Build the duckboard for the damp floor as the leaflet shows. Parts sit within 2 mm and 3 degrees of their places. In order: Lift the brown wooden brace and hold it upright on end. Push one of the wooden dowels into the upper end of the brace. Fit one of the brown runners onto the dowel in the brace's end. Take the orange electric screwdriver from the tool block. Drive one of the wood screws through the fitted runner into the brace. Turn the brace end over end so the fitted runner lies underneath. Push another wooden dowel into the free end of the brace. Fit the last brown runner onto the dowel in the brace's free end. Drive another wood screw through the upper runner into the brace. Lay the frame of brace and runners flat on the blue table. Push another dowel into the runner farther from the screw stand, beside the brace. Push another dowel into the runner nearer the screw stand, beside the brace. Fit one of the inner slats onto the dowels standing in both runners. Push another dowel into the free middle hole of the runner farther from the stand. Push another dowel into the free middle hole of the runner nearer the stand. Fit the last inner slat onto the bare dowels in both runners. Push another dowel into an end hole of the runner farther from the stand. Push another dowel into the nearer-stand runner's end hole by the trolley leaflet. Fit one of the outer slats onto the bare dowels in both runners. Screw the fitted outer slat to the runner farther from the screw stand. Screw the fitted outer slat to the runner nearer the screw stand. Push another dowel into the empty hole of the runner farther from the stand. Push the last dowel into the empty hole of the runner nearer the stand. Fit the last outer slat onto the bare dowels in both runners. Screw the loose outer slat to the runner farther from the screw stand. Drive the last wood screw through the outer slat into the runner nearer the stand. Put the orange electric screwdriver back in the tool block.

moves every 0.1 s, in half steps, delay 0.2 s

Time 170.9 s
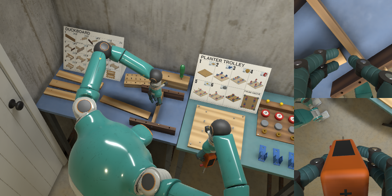C555 R567778367499600499596501528035t500475644i512527646m488528646e573736295 L511840487500600500562500422014t500516645i512485646m488486646e443752499

L481510621500458500500
L482508622500458500500
L482508622501458501500
L482510619501458501500
L485516608500462500500
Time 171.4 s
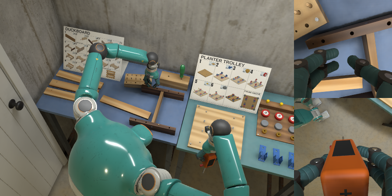C555 R567778367499600499596501528035t500475644i512527646m488528646e573736295 L506842524500600500590500455013t500516645i512485646m488486646e439757500

L487524591501468499500
L492534554503480500500
L496540521
L500528503
hold
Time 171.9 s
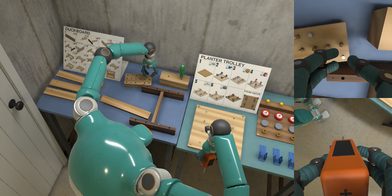C555 R567778367499600499596501528035t500475644i512527646m488528646e573735295 L504849539500600500597500474013t500516645i512485646m488486646e444766501

hold
hold
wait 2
L499504499
L499506499
hold
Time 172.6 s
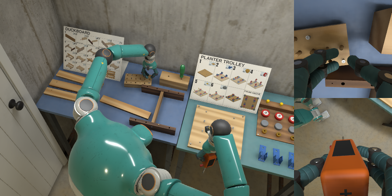C555 R567778367499600499596501528035t500475644i512527646m488528646e573735295 L504850539500600501596500474013t500516645i512485646m488486646e444766501

hold
hold
L497518500
L493536502
L494542503
L499532501
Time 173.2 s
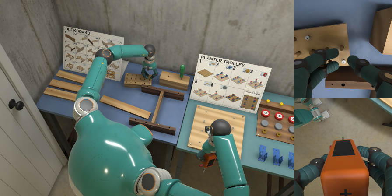C555 R567778367499600499596501528035t500475644i512527646m488528646e573735295 L503854539500600501596500474013t500516645i512485646m488486646e444768501

L500518500
hold
hold
Lt500496500i500503500m500504500
Li500504500
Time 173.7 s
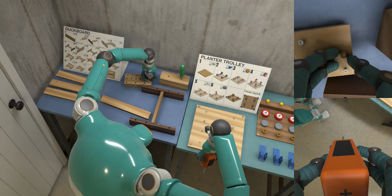C555 R567778367499600499596501528035t500475644i512527646m488528646e573735295 L503858540500600501596500474012t500515645i512485646m488486646e445771501

Lt500495500i500504500m500505500
Lt500495500i500504500m500505500
Lt500495500i500504500m500505500
Lt500495500i500504500m500505500
Lt500499499i500501499m500501499
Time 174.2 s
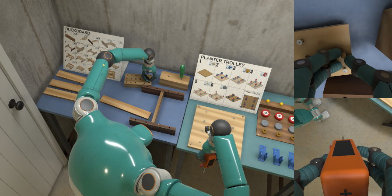C555 R567778367499600499596501528035t500475644i512527646m488528646e573735295 L503858539500600501596500474000t500509646i512490647m488493647e445771501

Lt500496498i500504498m500502499
Lt500495497i500505497m500502498
Li500505498
Lt500495498i500506498m500502499
hold
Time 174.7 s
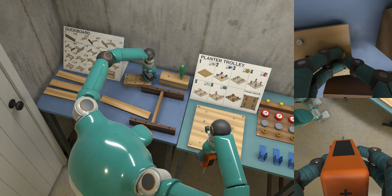C555 R567778367499600499596501528035t500475644i512527646m488528646e573735295 L503858539500600501596500474000t500508645i512490646m488496645e445771501

hold
L500482500
L500460500e494470500
L501432499
L507422490500502500500
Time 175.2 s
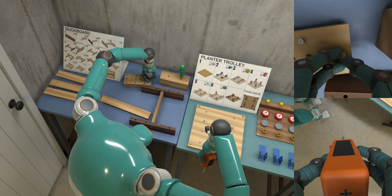C555 R567778367499600499596501528035t500475644i512527646m488528646e573736295 L503854540500600501596500474000t500507645i512490646m488496645e445768501

L533438466501506501500
L561464440501510504500
L577482424503514506500
L581488422504514504500
L579492421504514504500
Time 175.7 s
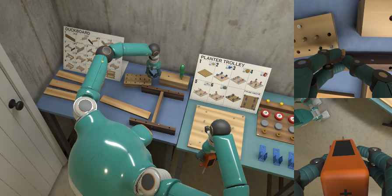C555 R567778367499600499596501528035t500475644i512527646m488528646e573736295 L514841528498600502594503467000t500507645i512490646m488496645e449760499

L575494422504512504500
L570502431504512504500e565496473
L557512444503510503500e558502475
L533524468
L510532490
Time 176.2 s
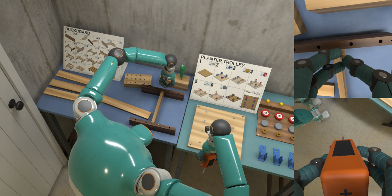C555 R567778367499600499596501528035t500475644i512527646m488528646e573735295 L534841509495600507590508456000t500507645i512490646m488496645e466759493

L497524500
L499508501
hold
hold
L496504510501502496500
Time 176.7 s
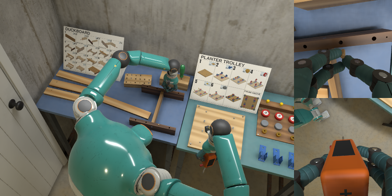C555 R567778367499600499596501528035t500475644i512527646m488528646e573735295 L534845508495600507590508456000t500507645i512490646m488496645e467761492

L495508520501502490500
L495510520
L497512511501498496500
L500514503
L500512500
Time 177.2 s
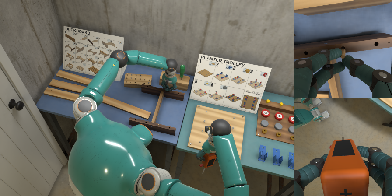C555 R567778367499600499596501528035t500475644i512527646m488528646e573735295 L533847512500600508590504456000t500507645i512490646m488496645e464762494

hold
L499502501
hold
hold
L500504500t500497499i500507497
L499506499t500498499i500505498
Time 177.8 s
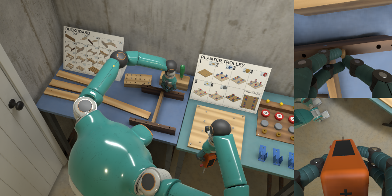C555 R567778367499600499596501528035t500475644i512527646m488528646e573735295 L533849512500600508590503456000t500507645i512490646m488496645e464763494

Lt500499500i500502500m500501500
Lt500501500i500499500m500499500
L500500500t500502500i500497500m500497500
L500494500t500503500i500496500m500496500
L500482500t500505500i500495500m500495500
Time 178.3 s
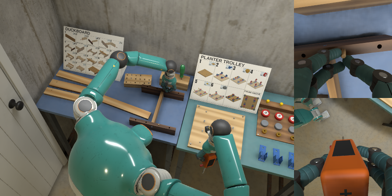C555 R567778367499600499596501528035t500475644i512527646m488528646e573735295 L533849512500600508590504456000t500509645i512488647m488495645e464764494

L500470500t500505500i500497500m500493501
L500468500t500504500i500499500m500494501
L499472501497502500500m500495501
L489486514492502500500m500497501
L481496526486500500500
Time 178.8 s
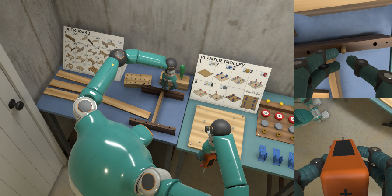C555 R567778367499600499596501528035t500475644i512527646m488528646e573735295 L533843512500600508590503456011t500514645i512485647m488488646e463760494

L483508520489498500500t500501500
L494512509
L500516500
L500516500500500500500
L499518501
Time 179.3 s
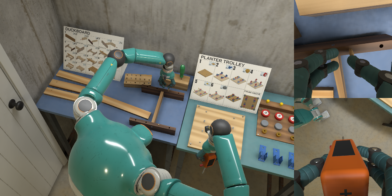C555 R567778367499600499596501528035t500475644i512527646m488528646e573735295 L530845515500600501590500456013t500515645i512485647m488486646e462763495

L499520501
L499528501t500501501
L496534501
L496536501t500502502
L494538503t500504503
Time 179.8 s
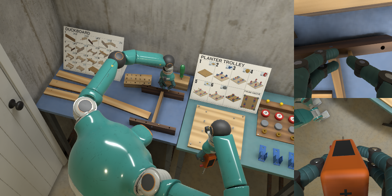C555 R567778366499600499596501528035t500475644i512527646m488528646e573735295 L531848515502600500590499456010t500513644i512485647m488486646e462765495

L493540504
L490540504t500507504
L489542506t500508505
L489544506t500510506
Lt500511506
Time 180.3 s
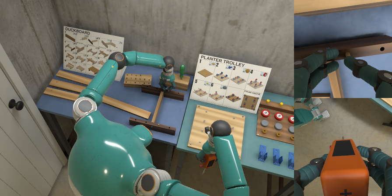C555 R567779366499600499596502528035t500475644i512527646m488528646e573735295 L532849514503600500590497456007t500510642i512485647m488486646e462767495

L487540507t500513507
Lt500515507
Lt500516508
Lt500517508
L489544506t500517508
L489548506t500518507
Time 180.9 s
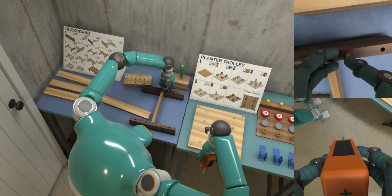C555 R567778366499600499596501528035t500475644i512527646m488528646e573735295 L532850514503600500590497456008t500511643i512485647m488486646e462767495

Lt500519507
Lt500520507
Lt500520507
Lt500521507
hold
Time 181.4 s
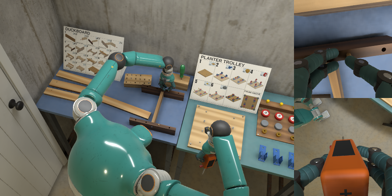C555 R567778366499600499596501528035t500475644i512527646m488528646e573735295 L531850515503600500590497456009t500512644i512485647m488486646e462767495

L493540504t500525506i500496500m500495500
L493514504t500535504i500488500m500487500
L490484502500502506500t500547501i500480500m500480500
L480452492501514504500t500547498i500478500m500478500
L459422485501530501500t500507498m500484500e451436508
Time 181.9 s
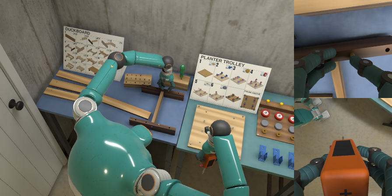C555 R568778367499600498596502528035t500475644i512527646m488528646e573736295 L529848515501600500589499454061t500549647i512471647m488471647e461767496

L429458470501546501500t500489499
L409502465500558503500t500484500
L403522465499566501500
L403520465499566501500t500496500
L403518462499566501500
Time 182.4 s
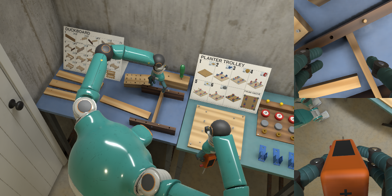C555 R567778367499600499596501528035t500475644i512527646m488528646e573736295 L509841507501600501557500418067t500544645i512460647m488459647e441756500

L403518462500564503500
L402520463500564503500
L403522465499564501500
Rt500534484m500468487 L403520465499566501500e421492484
L406520465500564503500
